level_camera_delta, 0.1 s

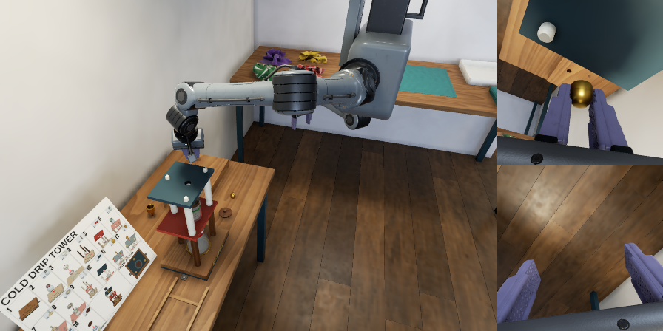R 289 972 1600, 0 100 0, -85 0 -53, 94. L -196 646 882, -4 90 44, -100 0 -9, 23. Base. Camera 1763, -1 62 78, 100 1 0

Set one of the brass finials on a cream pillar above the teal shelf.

R500500500 L466489465500514500488 B500500500
